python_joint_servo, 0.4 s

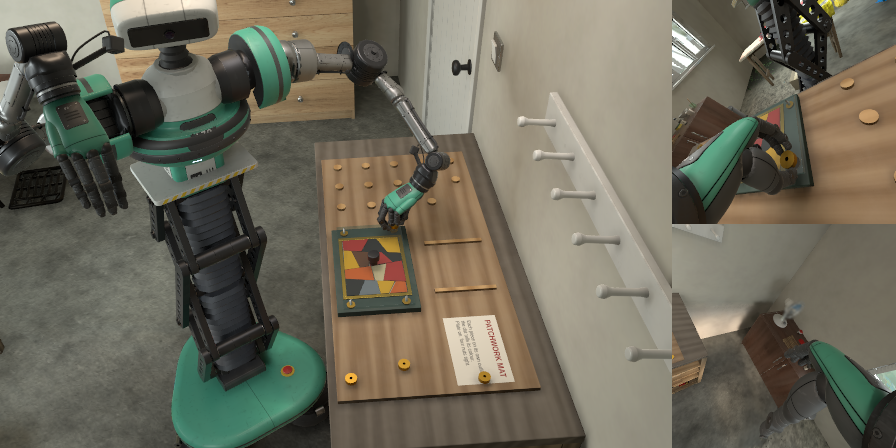R joints 120 43 -66 65 -103 106 -161, 508 -305 691, 0 0 -100, 100 0 0, 96, tips 15 -12 123, 21 106 124, 4 106 125, -13 107 122, -28 104 102. L joints -2 78 -30 82 120 -74 -121, 267 436 62, -2 -4 -100, 21 98 -4, 27, tips 15 -26 125, 24 -68 125, 6 -68 125, -10 -40 66, -22 -39 59. Torso joints 441. Base. Camera 1401 -438 1319, -64 39 -66, 54 84 -4
right.servo_j([2.102, 0.744, -1.148, 1.135, -1.802, 1.845, -2.802])
right.gripper.move(0.096)
right.move_thumb(0.015, -0.012, 0.123)
right.move_index(0.021, 0.106, 0.124)
right.move_middle(0.004, 0.106, 0.125)
right.move_ring(-0.013, 0.107, 0.122)
right.move_little(-0.028, 0.104, 0.102)
left.servo_j([-0.028, 1.360, -0.516, 1.436, 2.098, -1.296, -2.112])
left.gripper.move(0.027)
left.move_thumb(0.015, -0.026, 0.125)
left.move_index(0.024, -0.068, 0.125)
left.move_middle(0.006, -0.068, 0.125)
left.move_ring(-0.010, -0.040, 0.066)
left.move_little(-0.022, -0.039, 0.059)
torso.move(0.441)
base.move(0.000, 0.000, 0.000)

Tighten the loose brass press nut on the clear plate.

left.servo_j([-0.025, 1.359, -0.517, 1.441, 2.092, -1.300, -2.112])
left.gripper.move(0.020)
left.move_thumb(0.015, -0.032, 0.125)
left.move_index(0.024, -0.063, 0.125)
left.move_middle(0.006, -0.064, 0.125)
left.move_little(-0.021, -0.039, 0.059)
